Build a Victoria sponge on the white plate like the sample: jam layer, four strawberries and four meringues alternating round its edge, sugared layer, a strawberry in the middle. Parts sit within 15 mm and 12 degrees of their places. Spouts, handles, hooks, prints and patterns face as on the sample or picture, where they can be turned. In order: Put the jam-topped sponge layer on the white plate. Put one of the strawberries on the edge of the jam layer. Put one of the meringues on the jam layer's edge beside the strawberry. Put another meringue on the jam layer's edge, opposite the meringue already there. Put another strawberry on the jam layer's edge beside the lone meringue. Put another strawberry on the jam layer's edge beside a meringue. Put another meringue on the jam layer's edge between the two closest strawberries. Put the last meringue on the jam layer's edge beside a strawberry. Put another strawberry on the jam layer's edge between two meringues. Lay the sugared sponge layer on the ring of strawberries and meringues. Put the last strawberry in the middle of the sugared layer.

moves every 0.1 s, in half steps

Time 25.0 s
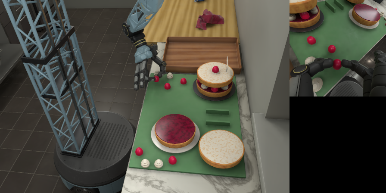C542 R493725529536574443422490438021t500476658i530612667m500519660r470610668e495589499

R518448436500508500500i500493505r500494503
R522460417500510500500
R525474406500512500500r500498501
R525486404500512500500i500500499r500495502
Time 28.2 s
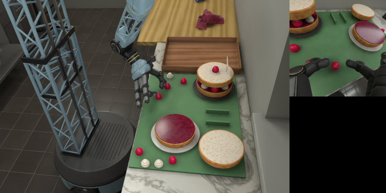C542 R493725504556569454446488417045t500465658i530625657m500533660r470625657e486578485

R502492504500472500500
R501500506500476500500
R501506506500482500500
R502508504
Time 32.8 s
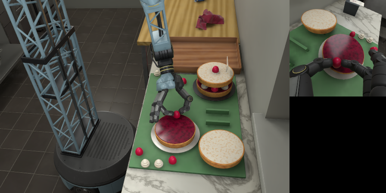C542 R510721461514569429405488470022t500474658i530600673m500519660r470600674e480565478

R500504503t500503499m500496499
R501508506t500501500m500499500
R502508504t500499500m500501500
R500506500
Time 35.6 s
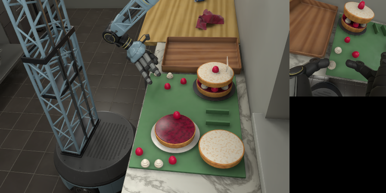C542 R493722548571569489496488401045t500465657i530624657m500532660r470625657e504585514

R497536518
R498518506
R500506500
hold
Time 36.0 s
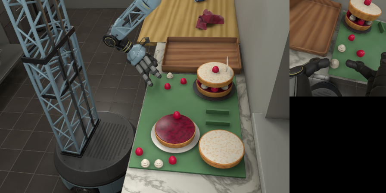C542 R492726550572569490498488401045t500465657i530624657m500533660r470625657e505590516

hold
hold
R501504506501498498500t500505501m500496500
R503508510t500507501m500495500
R501518508t500506500m500495500
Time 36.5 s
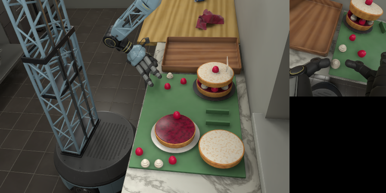C542 R493727550572569491498489401041t500467658i530624657m500531660r470625657e505591517

R501524506t500505500m500495500
R500526503m500495500
R500524500t500503500m500495500
R500518500t500503500m500495500
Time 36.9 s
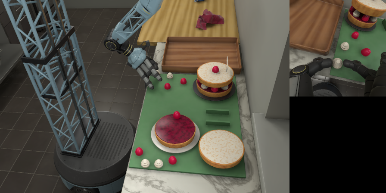C542 R493732551572569491498489401029t500472658i530624657m500524660r470625657e504596517

R500510500t500503500m500495500
Rt500504500m500495500
Rt500499499m500499499
Rt500501498i500497503m500496498r500498502
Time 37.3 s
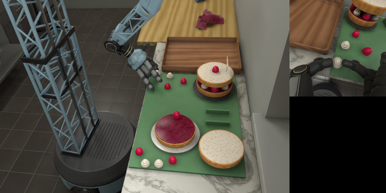C542 R493733551572569491498489401024t500474659i530624657m500521661r470625657e504597518

Rt500502498i500493506m500495497r500494505
Rt500504498i500493506m500494498r500491508
Ri500492506r500492507
R500498500i500492506r500492506
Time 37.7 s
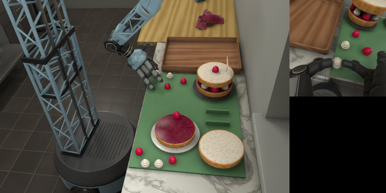C542 R493734551572569491498489401024t500473658i530617663m500521660r470618663e504597518

R501486498i500492506
R500470493i500492505
R502450477502504501500i500493504e502448484
R502438457502508501500e499430472
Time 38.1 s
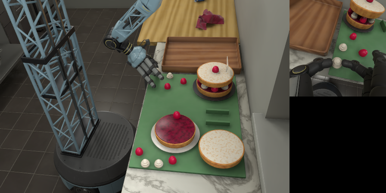C542 R493727549572569490497489401024t500473658i530607670m500521660r470607671e504590516

R505444429500514500500i500494503r500503498e488430456
R507460408500518500500i500494503e478438446
R507476398500520500500
R506488395500520500500
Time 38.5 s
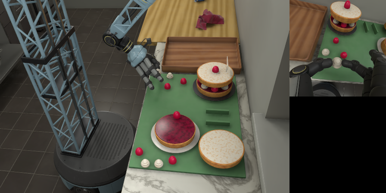C542 R494718531570569482485489402024t500473658i530601673m500521660r470608670e500576505

R507496393498522499500
R507498393498524499500e469468452
R506500395500524500500e470468457
R507500393500524500500
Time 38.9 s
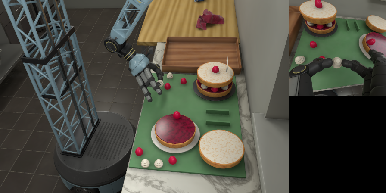C542 R495718508566569471469489405024t500473658i530600673m500521660r470608670e493569494

R506500395499524502500
R509498394499524502500
R509500394500522500500e471470468
R509500394500520500500
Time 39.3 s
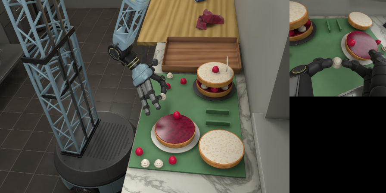C542 R497718484560569460453489412024t500473658i530600673m500521660r470608670e486562485

R508504396499520502500
R504506401499518502500
R504512421500512500500
R503516442500506500500
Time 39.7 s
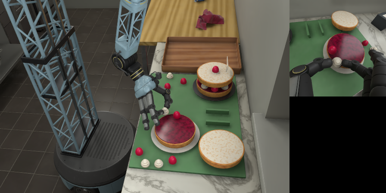C542 R498719463555569453443489418024t500473658i530600673m500521660r470608670e480559479

R500514470
R502508491499502502500
R502504501
hold
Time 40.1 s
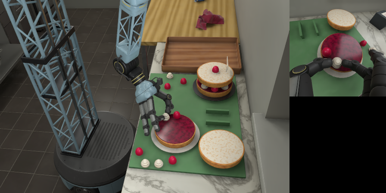C542 R498721459554569452442489419024t500473658i530600673m500521660r470608670e479561478

hold
hold
R499504502t500502499m500497499r500501499
R499508502t500499500m500499500r500501500
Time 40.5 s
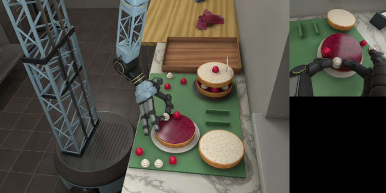C542 R498722459554569452442489419024t500473658i530600673m500521660r470608670e479561478

R499508502m500501500
R500506500r500501499
Rt500499500m500502500
R500500500t500498500m500502500
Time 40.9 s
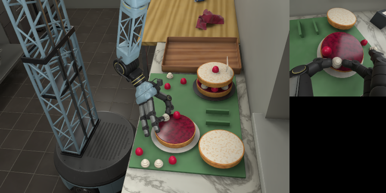C542 R498723460554569452442489419026t500473658i530600673m500521660r470608670e479562478

R498488499t500494500i500502499m500506500r500501499e504490505
R498472493t500492500i500513493m500509499r500509494
R495460474500496500500i500516490m500509500r500512491
R491454448500490500500t500496500i500516489r500512490
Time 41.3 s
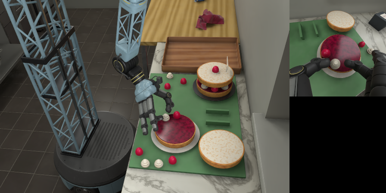C542 R498718457554569452443488419040t500466658i530610668m500530660r470616665e478557477

R486462425501482498500i500512490r500506495
R484474408501476498500i500509493r500509493e441466456
R483486400501472498500i500506495m500501500r500508493e436482452
R482494397501472498500r500504496e430494450
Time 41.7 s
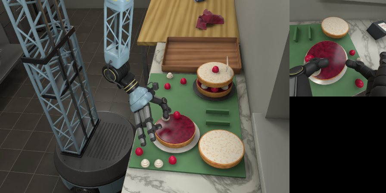C542 R495712439561569462456489411045t500464658i530623658m500532660r470623658e466550469

R479504397500472500500t500501500i500501499e433512453
R478514399500472500500e438526456
R482530407501472498500e441546458
R485546419500476500500e451562466
